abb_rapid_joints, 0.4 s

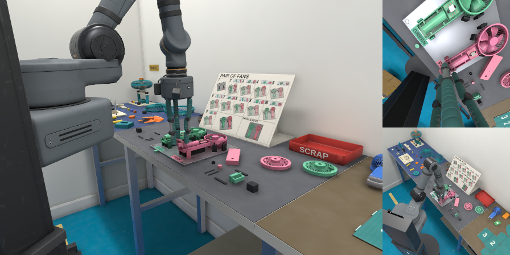R joints -4 33 26 145 -1 10 -101, 416 -100 72, 0 0 -100, 93 -37 0, 31. Torso joints 773. Base. Camera -266 -448 319, 88 39 -26, 40 -92 -3
MoveAbsJ [-3.5,32.6,26.0,145.3,-1.2,10.1,-101.4], vmax, fine, tool0;
g_MoveTo 31.0;
Set_torso [772.9];
Set_base [0.0,0.0,0.0];

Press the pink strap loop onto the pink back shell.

MoveAbsJ [-7.9,38.9,28.0,143.0,-3.8,10.8,-100.6], vmax, fine, tool0;
g_MoveTo 18.1;
Set_base [0.1,0.2,0.0];
